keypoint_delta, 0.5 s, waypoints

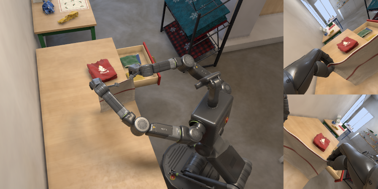R 7 1306 1184, -10 99 14, -57 -17 80, 0, tips 14 41 125, 20 52 126, 4 49 125, -12 46 120, -27 49 110. L -207 1317 1075, -9 97 22, 38 24 -89, 0, tips 17 -44 122, 22 -57 125, 4 -52 124, -12 -50 122, -28 -53 109. Base. Camera 2383, 5 78 62, 100 -6 0

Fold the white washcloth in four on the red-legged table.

R520518459509501490509503490t503525490i499485493m501494497r500500500l500501500 L522517458505502489505504490t501486494i498513495m500502499r500500500l500500500 B500500500
